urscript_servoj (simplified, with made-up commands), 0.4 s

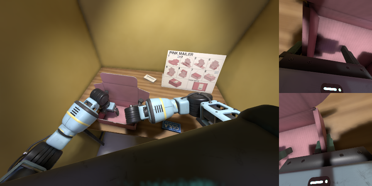R joints 74 20 -92 105 31 -96 112, 430 -77 24, 41 -20 -89, -44 -90 0, 10. L joints 57 16 -51 85 37 -96 21, 501 108 17, 9 -1 -100, -42 -91 -3, 108. Torso joints 472. Base. Camera 140 -18 608, 63 -16 -76, -24 -97 0
right: servoj([1.2849, 0.3525, -1.6050, 1.8278, 0.5368, -1.6703, 1.9572])
right: rq_move(232)
left: servoj([1.0023, 0.2800, -0.8897, 1.4832, 0.6374, -1.6711, 0.3726])
left: rq_move(3)
set_torso([0.472])
set_base([0.000, 0.000, 0.0000])

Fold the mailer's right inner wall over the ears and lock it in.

right: servoj([1.2879, 0.3051, -1.6332, 1.7486, 0.5419, -1.7050, 1.9225])
right: rq_move(236)
left: servoj([1.0026, 0.2729, -0.9151, 1.4692, 0.6080, -1.6662, 0.3780])
left: rq_move(0)
set_torso([0.470])
set_base([0.000, 0.000, -0.0003])
